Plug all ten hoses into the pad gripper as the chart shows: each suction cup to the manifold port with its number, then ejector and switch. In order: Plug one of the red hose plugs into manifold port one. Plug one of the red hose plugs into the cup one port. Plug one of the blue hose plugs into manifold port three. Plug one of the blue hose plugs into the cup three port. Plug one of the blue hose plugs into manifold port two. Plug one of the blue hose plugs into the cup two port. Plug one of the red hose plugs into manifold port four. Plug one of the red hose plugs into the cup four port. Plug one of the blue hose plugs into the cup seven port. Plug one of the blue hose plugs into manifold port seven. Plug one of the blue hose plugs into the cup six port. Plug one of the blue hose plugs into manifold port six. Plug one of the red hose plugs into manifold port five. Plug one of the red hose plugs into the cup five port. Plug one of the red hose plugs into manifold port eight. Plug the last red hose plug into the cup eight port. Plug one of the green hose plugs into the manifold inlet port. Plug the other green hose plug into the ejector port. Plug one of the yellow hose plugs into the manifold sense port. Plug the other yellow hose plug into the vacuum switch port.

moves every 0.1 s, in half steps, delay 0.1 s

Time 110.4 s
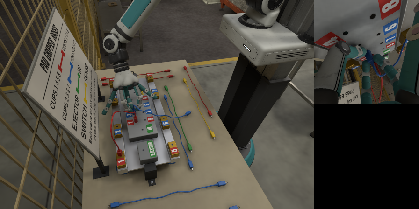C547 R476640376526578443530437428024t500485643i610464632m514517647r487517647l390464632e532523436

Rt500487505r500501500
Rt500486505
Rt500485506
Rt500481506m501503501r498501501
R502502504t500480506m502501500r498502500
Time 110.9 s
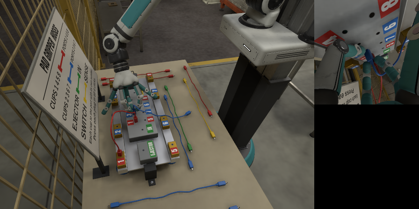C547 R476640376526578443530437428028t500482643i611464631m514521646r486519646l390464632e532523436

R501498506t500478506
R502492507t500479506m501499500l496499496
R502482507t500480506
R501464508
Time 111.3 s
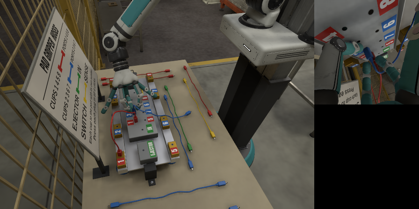C547 R476638376526578443530437428036t500474645i611464631m515522646r485521646l390464632e533522436

R499448514
R494436521t500501500
R493434525t500512497
R491434526t500514497
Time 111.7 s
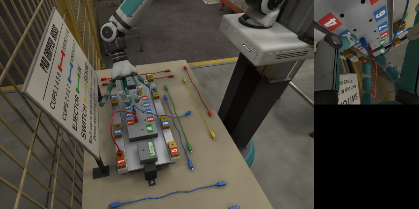C547 R475629379526578443530438428046t500459650i611464631m515521646r484521646l389464631e535516439

R493438525
R496460517t500505499
R499484507
hold
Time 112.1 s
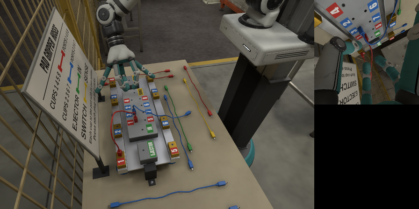C547 R473617383525578443530438428037t500473647i611464631m515521646r484521646l389464631e539510442

hold
R509486505
R519472508
R532450511
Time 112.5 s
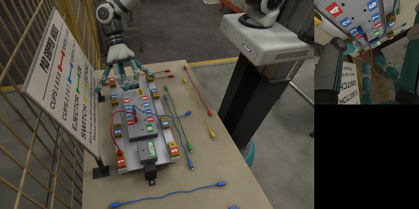C547 R474616383526578443530437428037t500474647i611464631m515521646r484521646l389464631e539510442

R548432513
R566426517
R578430522
R582444523
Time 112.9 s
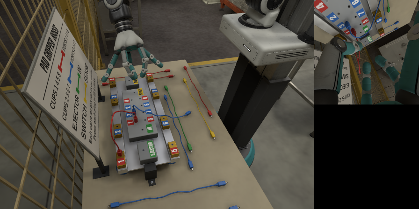C547 R483604386525578443530438428037t500474647i611464631m515521646r484521646l389464631e549498444

R579458523
R561472516
R540482512
R519492508
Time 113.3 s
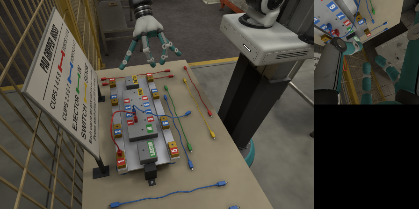C547 R499595389525578443530438428037t500474647i611464631m515521646r484521646l389464631e563487448

hold
hold
hold
hold
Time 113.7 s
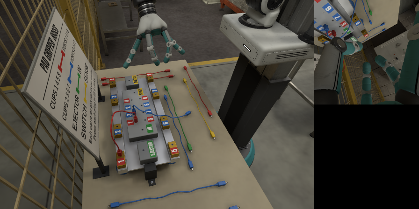C547 R501594390526578443530437428037t500474647i611464631m515521646r484521646l389464631e565486449

B499506500
B498516500
B497528500
B496539500
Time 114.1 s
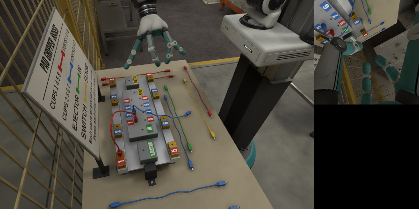C547 R503594387526578443530437428037t500474647i611464631m515521646r484521646l389464631e566486446

B496547500
B495552500
B495554500
B495554499
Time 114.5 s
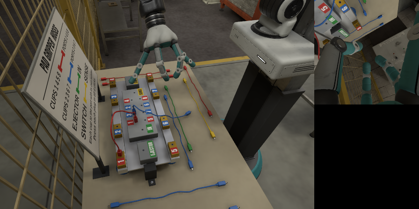C547 R509594366526578443530437428037t500474647i611464631m515521646r484521646l389464631e572486428

B495551499
B495545500
B496537500
B497527500
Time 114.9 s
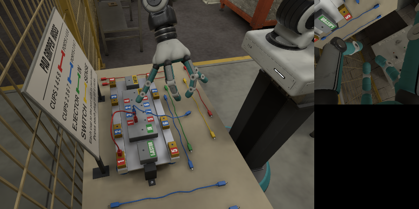C547 R516594346526578443530438428037t500474647i611464631m515521646r484521646l389464631e579486408

B498515500
hold
hold
hold
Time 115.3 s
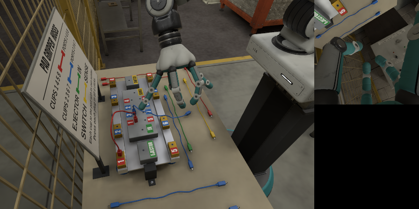C547 R518594342526578443530437428037t500474647i611464631m515521646r484521646l389464631e582486400

hold
hold
hold
hold
